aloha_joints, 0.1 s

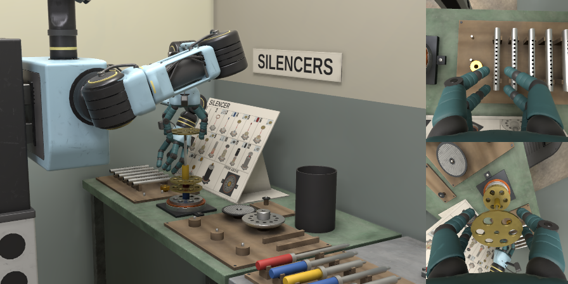R joints 108 5 -95 90 -75 78 112, 414 99 217, 7 14 -99, -88 47 0, 69, tips 19 -44 132, 19 40 133, -19 52 132, -19 -53 132. L joints 87 43 -105 62 105 -101 -72, 474 341 66, -47 0 -88, 0 100 0, 23, tips 19 19 131, 19 -20 131, -19 -19 131, -19 20 131. Torso joints 660. Base. Camera -359 -1374 502, 50 85 -18, 86 -51 0
[1.525, 0.757, -1.837, 1.085, 1.829, -1.757, -1.260, 0.20, 0.019, 0.019, 0.131, 0.019, -0.020, 0.131, -0.019, -0.019, 0.131, -0.019, 0.020, 0.131, 1.893, 0.088, -1.662, 1.566, -1.310, 1.363, 1.952, 0.61, 0.019, -0.044, 0.132, 0.019, 0.040, 0.133, -0.019, 0.052, 0.132, -0.019, -0.053, 0.132, 0.660, 0.000, 0.000, 0.000]

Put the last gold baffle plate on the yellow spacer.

[1.479, 0.739, -1.839, 1.057, 1.815, -1.714, -1.274, 0.15, 0.019, 0.018, 0.131, 0.019, -0.018, 0.131, -0.019, -0.017, 0.131, -0.019, 0.019, 0.131, 1.862, 0.105, -1.693, 1.609, -1.359, 1.300, 1.975, 0.62, 0.019, -0.045, 0.132, 0.019, 0.041, 0.134, -0.019, 0.039, 0.133, -0.019, -0.041, 0.133, 0.660, 0.000, 0.000, 0.000]
